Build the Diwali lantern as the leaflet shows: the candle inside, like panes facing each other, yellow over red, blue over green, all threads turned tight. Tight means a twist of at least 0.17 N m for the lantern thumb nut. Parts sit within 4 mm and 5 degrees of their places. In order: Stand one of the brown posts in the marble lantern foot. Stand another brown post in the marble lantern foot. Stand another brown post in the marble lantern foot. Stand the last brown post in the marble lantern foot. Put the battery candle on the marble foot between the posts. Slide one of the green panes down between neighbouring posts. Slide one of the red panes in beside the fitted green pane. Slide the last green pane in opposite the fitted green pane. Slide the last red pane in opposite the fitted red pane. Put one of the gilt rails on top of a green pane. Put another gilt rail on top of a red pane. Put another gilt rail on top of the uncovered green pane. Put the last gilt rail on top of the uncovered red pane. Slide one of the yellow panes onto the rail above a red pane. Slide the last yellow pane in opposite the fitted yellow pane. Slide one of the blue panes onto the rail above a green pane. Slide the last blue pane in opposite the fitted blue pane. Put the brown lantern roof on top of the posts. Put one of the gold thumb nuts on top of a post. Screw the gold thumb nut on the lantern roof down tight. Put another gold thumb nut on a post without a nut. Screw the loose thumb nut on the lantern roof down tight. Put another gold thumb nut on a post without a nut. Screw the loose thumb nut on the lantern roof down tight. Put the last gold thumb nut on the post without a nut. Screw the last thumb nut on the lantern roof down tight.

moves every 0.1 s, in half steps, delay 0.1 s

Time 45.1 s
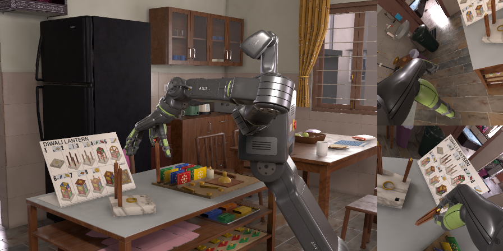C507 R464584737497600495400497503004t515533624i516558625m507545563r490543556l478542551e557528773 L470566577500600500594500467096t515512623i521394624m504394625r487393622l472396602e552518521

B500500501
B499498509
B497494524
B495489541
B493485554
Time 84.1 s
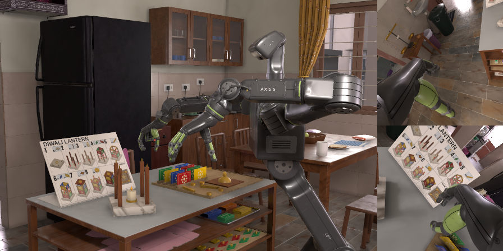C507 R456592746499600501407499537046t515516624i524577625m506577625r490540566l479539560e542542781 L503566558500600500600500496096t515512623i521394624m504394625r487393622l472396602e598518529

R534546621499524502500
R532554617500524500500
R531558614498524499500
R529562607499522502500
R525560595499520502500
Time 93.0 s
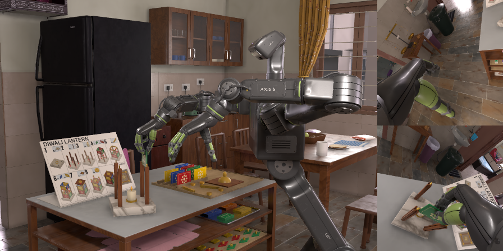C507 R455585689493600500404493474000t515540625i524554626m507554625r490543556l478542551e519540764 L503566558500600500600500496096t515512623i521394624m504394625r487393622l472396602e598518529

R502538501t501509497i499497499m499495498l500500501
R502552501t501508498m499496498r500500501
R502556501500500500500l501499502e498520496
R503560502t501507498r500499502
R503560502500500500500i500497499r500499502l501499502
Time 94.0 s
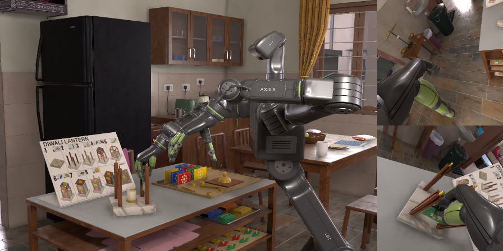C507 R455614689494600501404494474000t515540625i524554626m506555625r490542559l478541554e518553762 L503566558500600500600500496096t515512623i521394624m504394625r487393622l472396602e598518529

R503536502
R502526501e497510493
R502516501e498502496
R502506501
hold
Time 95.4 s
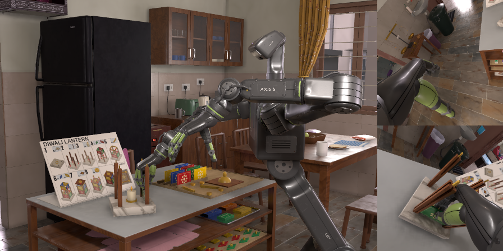C507 R455621689494600501404494474001t515539625i524555626m506555625r490542560l478541554e519557761 L503566558500600500600500496096t515512623i521394624m504394625r487393622l472396602e598517529

R502454501t500492499m500507500r500500502l500500502
R502424501t500495499i500504500m500503500r500500503
R502398504l500500502
R504382505t500501500r500500502e499440509
R508388513500504500500r500500502l500500502e505442514
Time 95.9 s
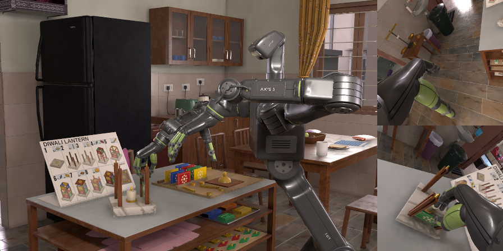C507 R455606689493600501404494474016t515531624i524562626m506563625r490542563l478541556e519551763 L503566558500600500600500496096t515512623i521394624m504394625r487393622l472396602e598517529

R524438552500518497500e530468534
R542490595500532497500r500499501l501500501e559492558
R553520618498538499500i500499500r500499501l501499501e578502566
R555524619498540499500
R554522616498540496500r500499501
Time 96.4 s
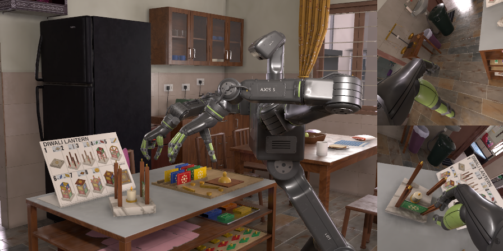C507 R463594706494600501400494494015t515532624i524562626m506562625r490541565l478540559e530543774 L503566558500600500600500496096t515512623i521394624m504394625r487393622l472396602e598518529

R553522615498538496500
R550522615500538497500
R551522614500540497500
R553522615500540497500
R553522615498538499500
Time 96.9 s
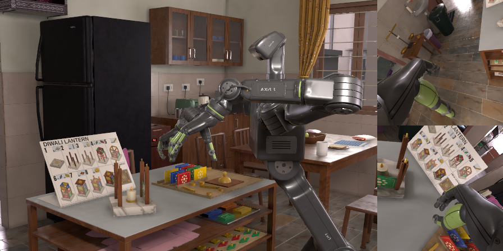C507 R477600738497600501405497531015t515532624i524561626m506562625r490540566l478540559e554544786 L503566558500600500600500496096t515512623i521394624m504394625r487393622l472396602e598518529

R550522615498538499500
R548528611500538497500
R540548591500532497500
R531564567501522498500
R517562537501512498500
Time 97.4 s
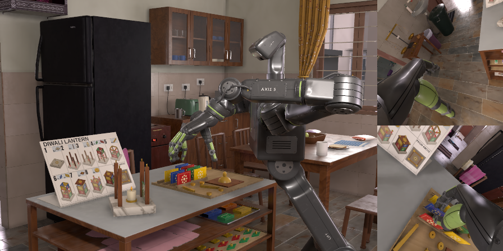C507 R490609767498600500421499561015t515532624i524561626m506562625r490540566l478540559e575542790 L504566559500600500600500496096t515512623i521394624m504394625r487393622l472396602e598518529

R505548514500506500500
R500526500
hold
hold
R500498500
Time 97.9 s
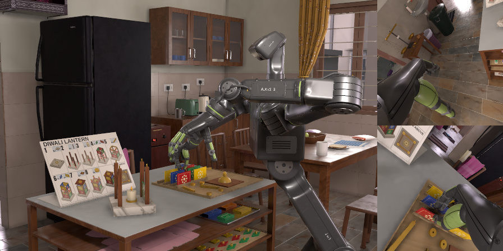C507 R492620772499600500425499566015t515532624i524561626m506562625r490540566l478540559e575543790 L504566559500600500600500496096t515512623i521394624m504394625r487393622l472396602e598518529

R500500500t500501500i500499500
R500510500m500499500
R500520500
R497526500m500499500
R497526500
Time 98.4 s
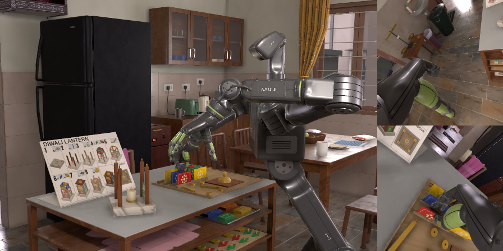C507 R492623772499600500425499566013t515533624i524561626m506561625r490540566l478540559e574544790 L504566559500600500600500496096t515512623i521394624m504394625r487393622l472396602e598518529

R500526500
R503522500
R501514498
hold
hold
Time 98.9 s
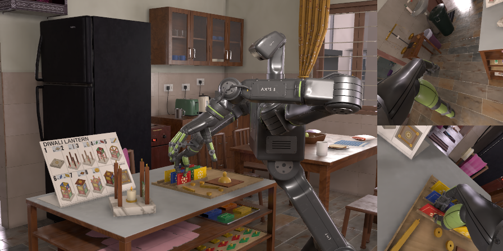C507 R492629772499600500425499566013t515533624i524560626m506561625r490540566l478540559e571545789 L504566559500600500600500496096t515512623i521394624m504394625r487393622l472396602e598518529

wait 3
R497498498
hold
hold
R499498502
hold
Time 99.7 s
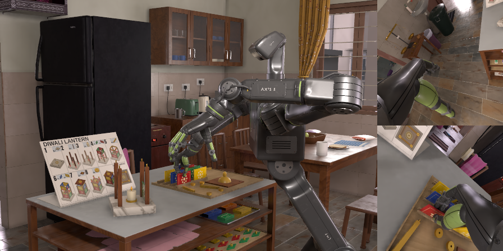C507 R491628772499600500425499566013t515533624i524560626m506561625r490540566l478540559e571545789 L504566559500600500600500496096t515512623i521394624m504394625r487393622l472396602e598518529

R500498500
Rt500505500i500495500m500496500
Ri500494500m500495500
Rt500505500i500494500m500495500
Rt500505500i500494500m500495500
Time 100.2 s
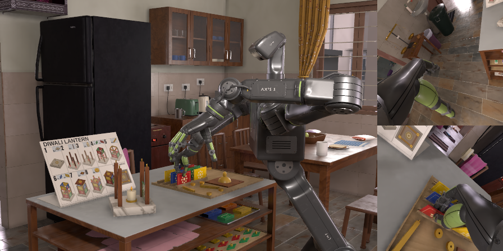C507 R491628772499600500425499566006t515536625i524557626m506558625r490540566l478540559e571545789 L504566559500600500600500496096t515512623i521394624m504394625r487393622l472396602e598518529

R500496500t500505500i500495500m500495500
R500484500t500500499i499498499m500495500
R498466499t501505498i498496498m500499499
R489452487500502500500t501510496i498495498m499498498r500500497l501500498
R477444471500506500500t501512497e477494501
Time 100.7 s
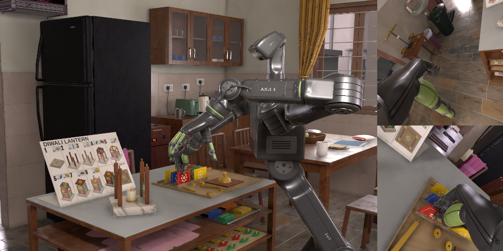C507 R491625772499600500425499566000t515537625i524552626m507553626r490540566l478540559e572545789 L504566559500600500600500496096t515512623i521394624m504394625r487393622l472396602e598518529

R455440446503512500500t501510497r500500497l501500497
R436440424503518500500m500496498r500500497
R427444413503520500500t502508497i499495498l500500498
R426444412503520500500r500500497l500500498e376502460
R426442412502520501500
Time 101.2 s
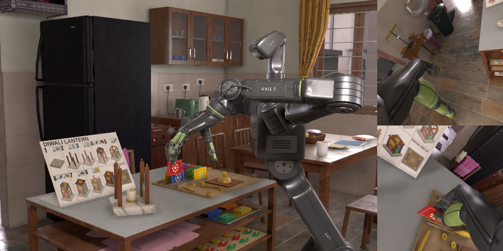C507 R478609756499600501434498575000t514540624i524553626m506555625r490540561l479540556e554546786 L504566559500600500600500496096t515512623i521394624m504394625r487393622l472396602e598518529

R428442411503520502500r500501497l500501498
R430442412504520501500
R428442411503520500500r500501498l500501498
R428442411502520501500e405474406 Le500500500
R430444412502518501500t501509497r500501498l500501498e413444398 Le500500500
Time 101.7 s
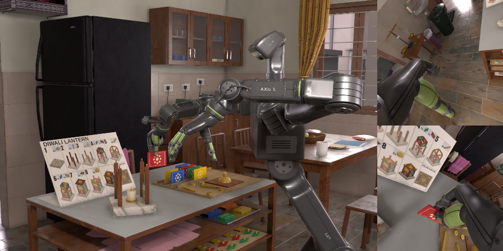C507 R458594732499600504449496586000t515539624i524552626m506554625r490541558l478541553e522544767 L503566558500600500600500496096t515512623i521394624m504394625r487393622l472396602e598518529

R431442415503518502500e424420386
R431440415503520502500e439420377
R433442419502520501500r499502499e451444370
R438450425502518501500e464474375
R458482450502512501500
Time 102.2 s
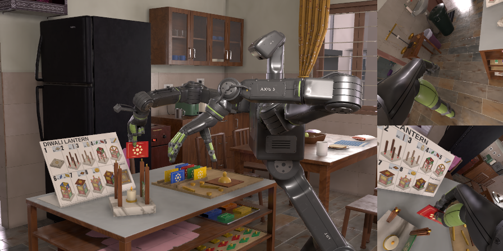C507 R439579708500600506466494594000t514539624i524552626m506554625r490542556l478542551e503527735 L503566558500600500600500496096t515512623i521394624m504394625r487393622l472396602e599518529

R479512475
R494518495500502503500
R500506503
hold
hold
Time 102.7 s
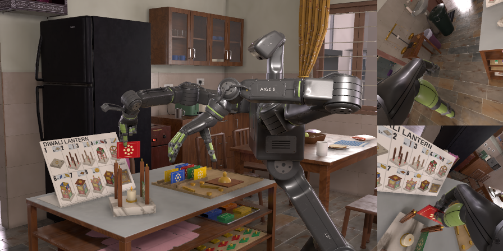C507 R433579700499600507472493596000t514539624i524552626m506554625r490543556l478542551e500529722 L503566558500600500600500496096t515512623i521394624m504394625r487393622l472396602e599518529

hold
hold
hold
R504498505
hold
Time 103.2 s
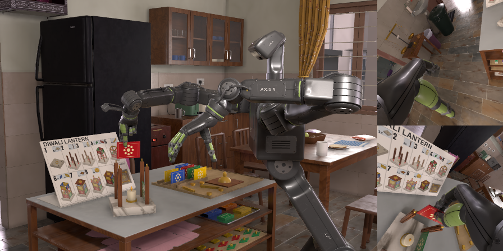C507 R433579700499600507472493596000t514539624i524552626m506554625r490543556l478542551e500529722 L503566558500600500600500496096t515512623i521394624m504394625r487393622l472396602e599518529

R503498502
hold
hold
R502500501503508500500
R502502501506514499500
R503508500503512500500
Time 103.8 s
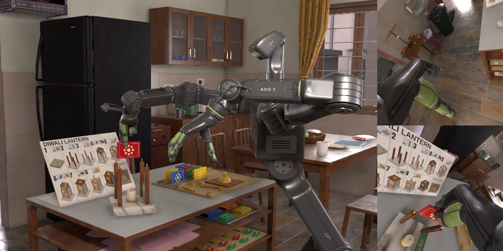C507 R433579700499600507474493596000t514539624i524552626m506554625r490543556l478542551e499529721 L503566558500600500600500496096t515512623i521394624m504394625r487393622l472396602e599518529

R503514500503508500500
R503518502
R503518502
R502514504
R502512504
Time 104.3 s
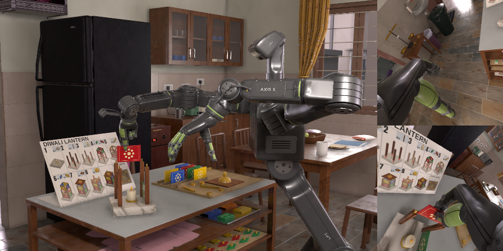C507 R433583700501600510480490598000t514539624i524552626m506554625r490543556l478542551e499532718 L503566558500600500600500496096t515512623i521394624m504394625r487393622l472396602e599518529

hold
R502502501
hold
hold
R503516502t501507498i499497499
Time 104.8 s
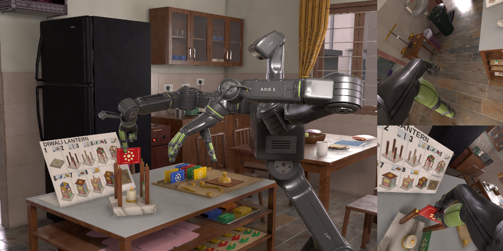C507 R433585700501600510480490598000t514539624i524552626m506554625r490543556l478542551e498533718 L503566558500600500600500496096t515512623i521394624m504394625r487393622l472396602e599518529

R503536502t501506498r500500501
R503552502i500498499l501500501
R502558501t501505499r500499502l501499502e500528493
R502560501m500497498e498526486
R502560501r500499502e499532487
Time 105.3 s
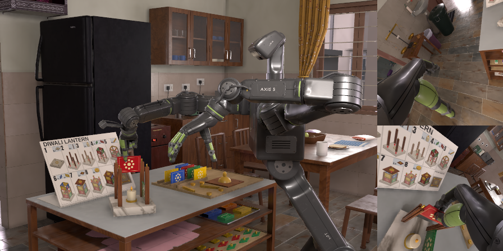C507 R433596700501600510480490598000t515539624i524553626m506554625r490543557l478542552e498539717 L503566558500600500600500496096t515512623i521394624m504394625r487393622l472396602e599518529

R502560501499502502500l500500501
R503560502t501505499
R503552502r500500501l500500501
R503548502
R502540501m499497499
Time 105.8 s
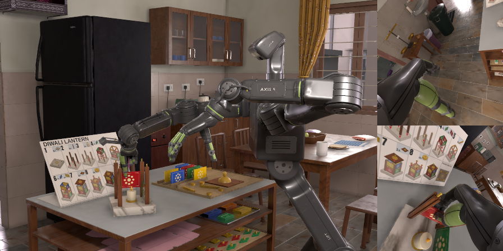C507 R433613700501600510481491598000t515539625i524553626m507554625r490542559l478541553e498548714 L503566558500600500600500496096t515512623i521394624m504394625r487393622l472396602e599518529

R502536501
R502526501r500499501
R503516502
R502506501
hold
